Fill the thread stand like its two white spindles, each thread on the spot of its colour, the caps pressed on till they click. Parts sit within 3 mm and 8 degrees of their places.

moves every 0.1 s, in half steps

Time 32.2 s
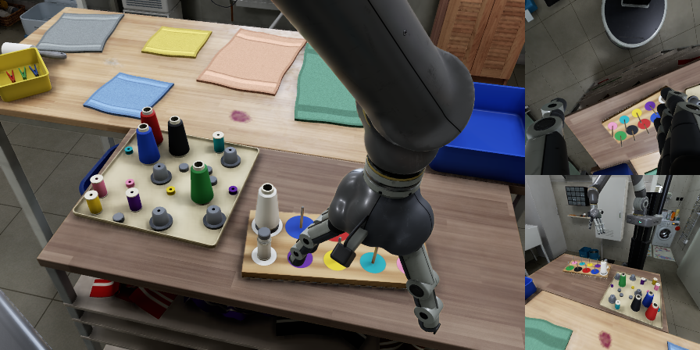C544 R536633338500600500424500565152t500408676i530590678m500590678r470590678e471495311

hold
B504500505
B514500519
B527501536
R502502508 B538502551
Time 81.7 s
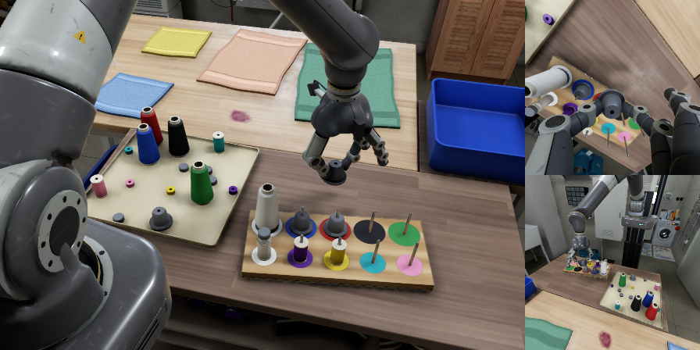C544 R541664426504600502589496545027t500473675i530595676m500523678r470597676e469531395

R579496436e557500480
R576504440e557506482
R562514450e550514486
R548520462
R527524477
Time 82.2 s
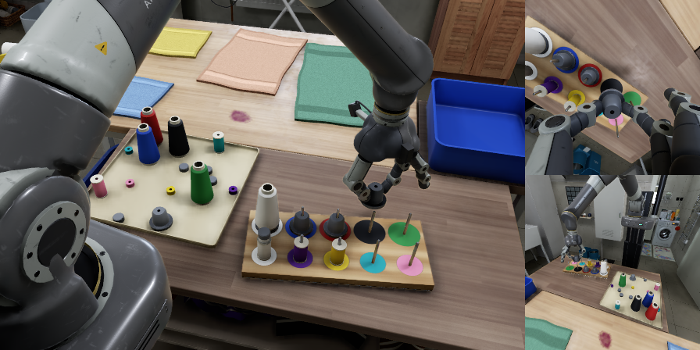C544 R559667413504600502589496545027t500473675i530595676m500523678r470597676e484533390

R512522489
R503514497
hold
hold
hold
R498508500
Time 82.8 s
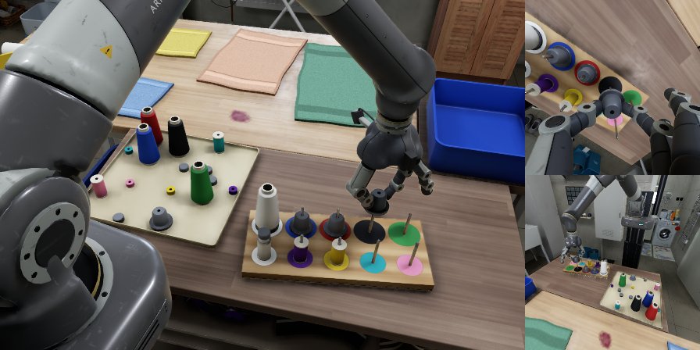C544 R559670412504600502589495545027t500473675i530595676m500523678r470597676e486535390

R498518500
R500518500
R502510500
R500508500
R498512500
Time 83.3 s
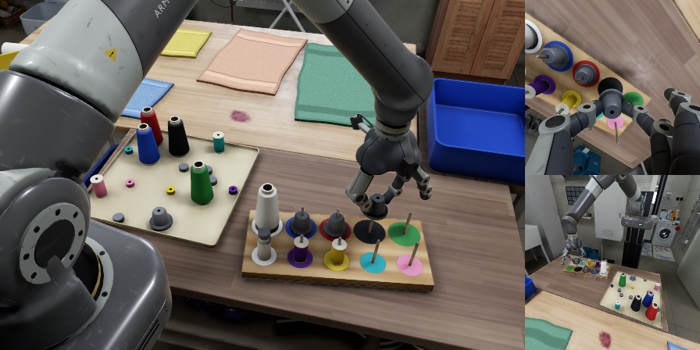C544 R559674412504600502589495545027t500473675i530595676m500523678r470597676e487537391

R498522500
R500530500
R500540500
R500546500
R500546498
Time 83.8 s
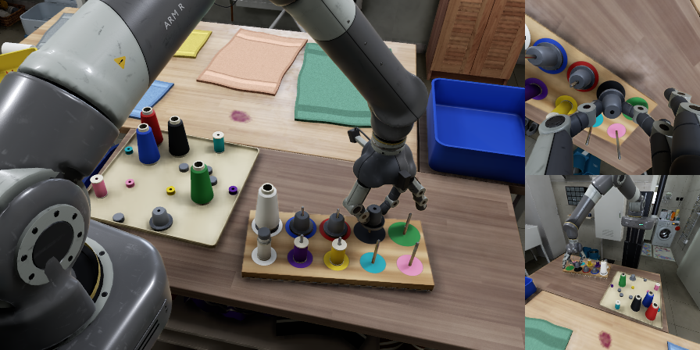C544 R559683412504600502589496545027t500473675i530595676m500523678r470597676e490543392

R500538500
R500526500
R500516500
hold
hold
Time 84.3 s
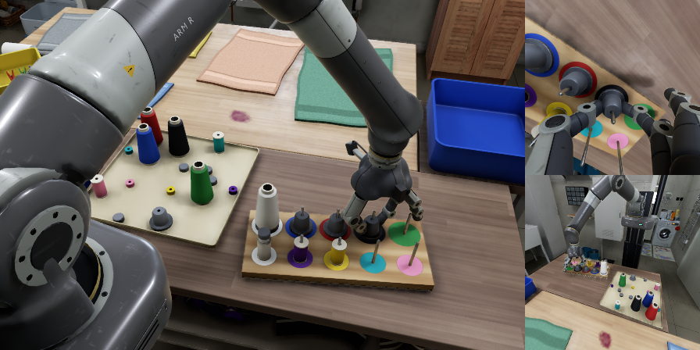C544 R559690412504600502589496545027t500473675i530595676m500523678r470597676e492548393

hold
R500500500
Rt500508497m500487496r500499500
Rt500503499m500496499
Rt500499500m500501500r500501500
Rt500498500m500502500r500501500
Rt500497500m500503500
hold
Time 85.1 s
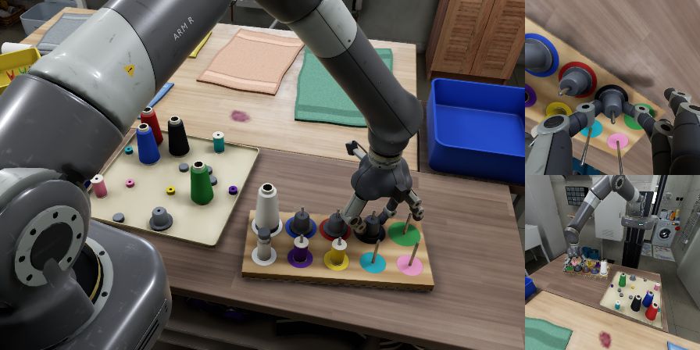C544 R559689412504600502589495545033t500470675i530595676m500526678r470597676e492548393

Rt500498500
Rt500499500i500514493m500502500r500513492
R500498500t500497500i500520489m500505500r500520487
R498484500t500496500i500519488m500505500r500520487
R496466501i500515489m500504500r500514490
R486448510500502500500t500494500i500511491m500506500r500509493e470466503
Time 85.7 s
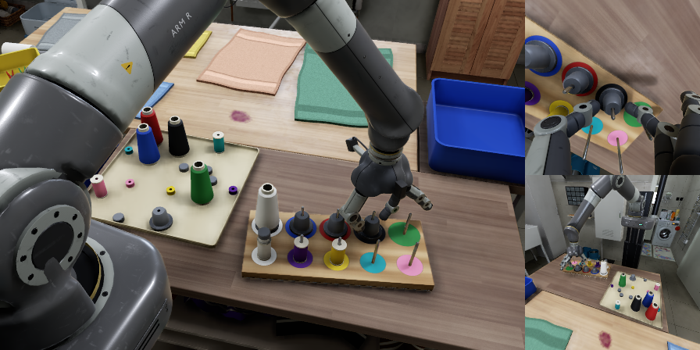C544 R559686412504600502589495545043t500466676i530617663m500532678r470619662e491545393

R470436520500504500500
R450434533499506502500i500504497r500503497
R436438540499508502500
R427446546498510500500r500501499
R422456550498512500500r500504496
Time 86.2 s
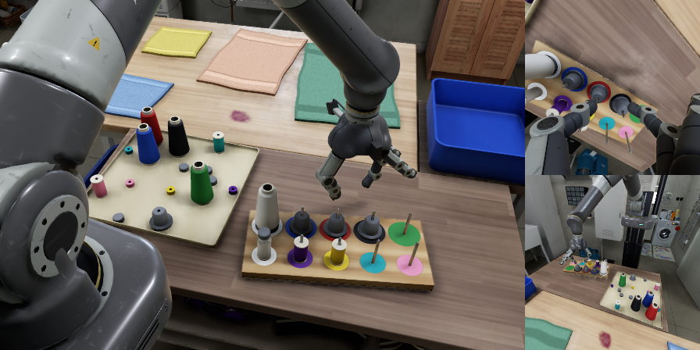C544 R545669421504600502592496539052t500461676i530625657m500537678r470621660e474533394

R418464553500512500500
R418470553500512500500e422486511
R416474553499512502500e424494510
R415478556499510502500r500503498e428496509
R417480555500510500500
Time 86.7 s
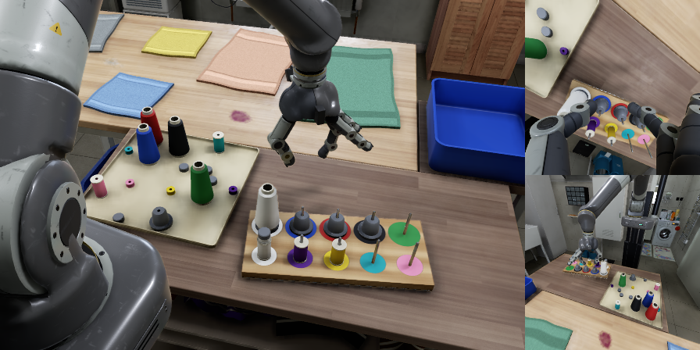C544 R522661436504600501596496528052t500461676i530624657m500537678r470623659e454529397

R417484555500512500500
R414486554500512500500
R412490554500512500500
R412492554500512502500
R415492556500512502500
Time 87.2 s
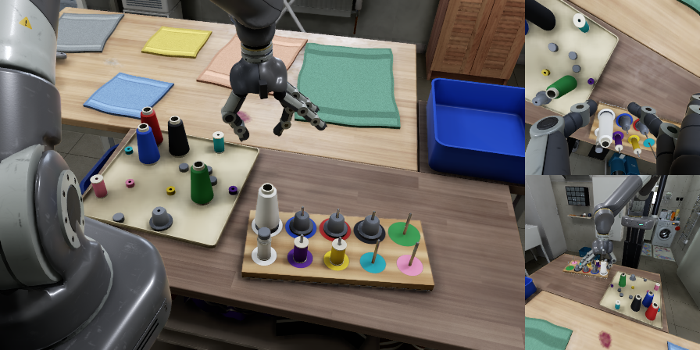C544 R498657451504600501599496517052t500461676i530624657m500537678r470625657e436529397

R417494555500512500500e441524504
R415498556500512500500
R413502556500512500500
R415502556500512502500
R414506554500510502500
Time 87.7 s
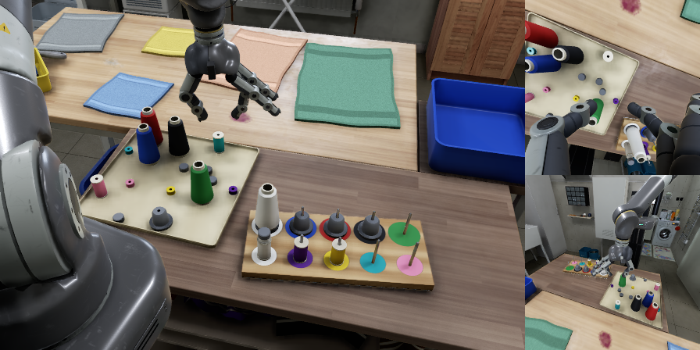C544 R474657466504600500600496505052t500461676i530624657m500537678r470625657e421536398

R414508554500510500500
R415514556500512500500
R418520553500512502500e465550508
R431526546502510501500e471550509
R443530536502508500500
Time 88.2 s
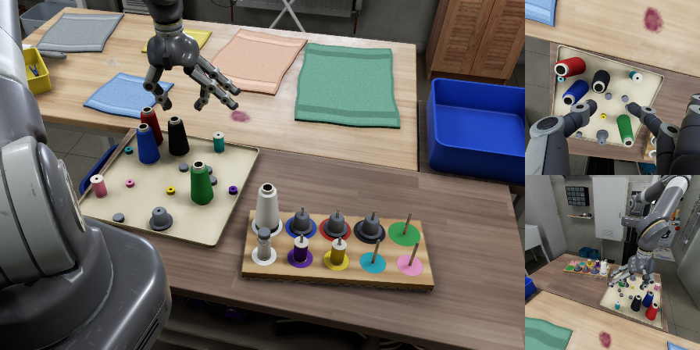C544 R452661480504600500600496494052t500461676i530624657m500537678r470625657e412549400

R462530523
R482526512500502502500
R497516505
hold
hold
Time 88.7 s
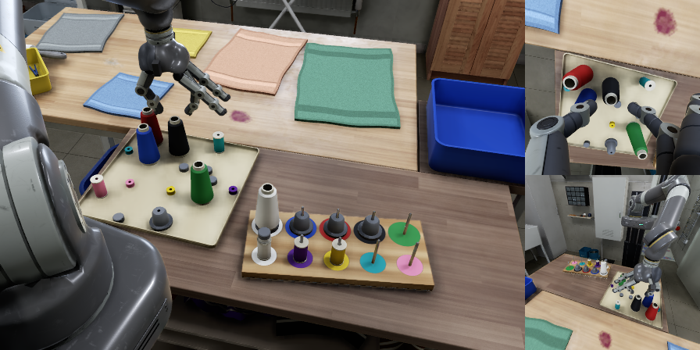C544 R447667484503600499600497491052t500461676i530624657m500537678r470625657e411555402

hold
R500510498
R500524498
R500538500
R500544502
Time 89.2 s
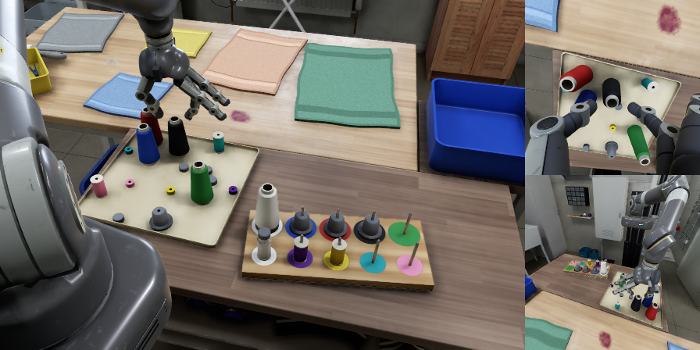C544 R446671484503600499600497491052t500461676i530624657m500537678r470625657e411557402

R502542500
R502534500502500500500t500504500m500496500
R500522498m500495500
R498512500t500505500m500495500
R500506500t500505500m500495500
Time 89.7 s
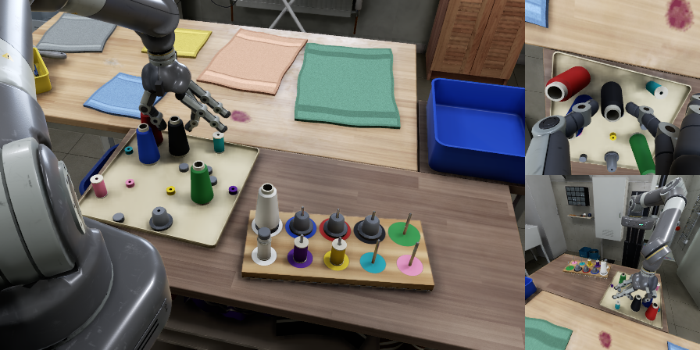C544 R446680484503600500600497492045t500465676i530624657m500533678r470625657e412562404

Rt500504500m500495500
Rt500504500m500495500
R500498500t500504500m500495500
Rt500502500m500496499
Rt500506498i500497502m500489496r500495504
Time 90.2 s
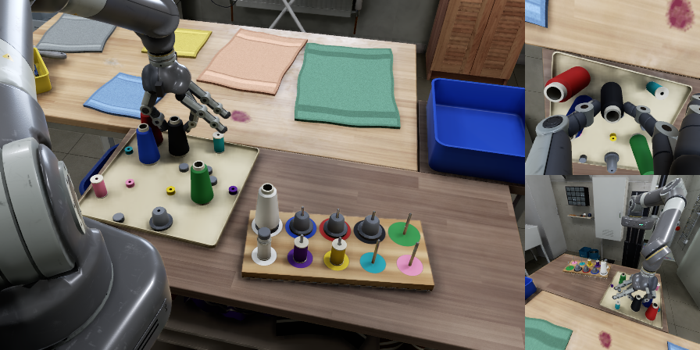C544 R446680484503600500600497491036t500469676i530624658m500528678r470624657e412562404

Rt500511496i500493506m500481493r500493506
Rt500513496i500493506m500480493r500492506
R502498500t500514496i500492506r500492506
R505486497i500492506r500492506
R514472490500502500500i500492506r500492505
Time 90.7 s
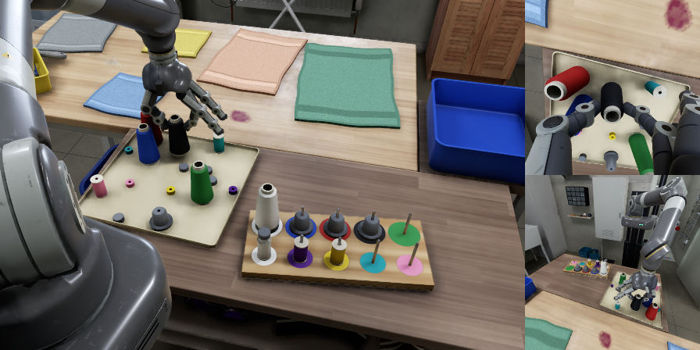C544 R447678483503600500600497491034t500470675i530613667m500527677r470612666e412561403

R532458478500504500500i500492505m500480493r500492505
R553452465500506500500r500492505
R572452456500508500500i500497502r500492505
R580458450498510500500i500495503r500492504e519454491
R584462447498512500500r500492504
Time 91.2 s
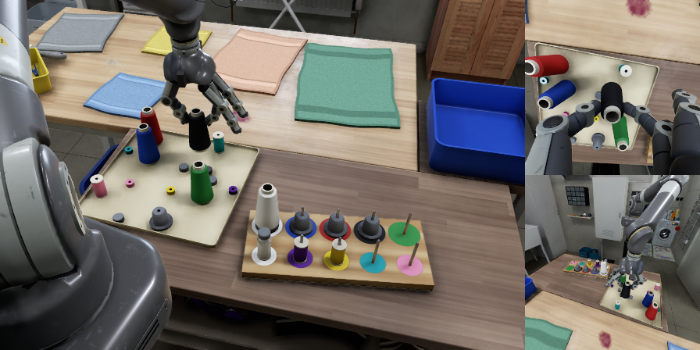C544 R464666472503600500599497484033t500470675i530604673m500526677r470600674e415548401

R585464444498512500500i500498501r500494503
R587468444498510500500i500499500r500496502
R589472443500510498500
R587474444500512498500i500497501
R587474444498512500500i500496502e536476497
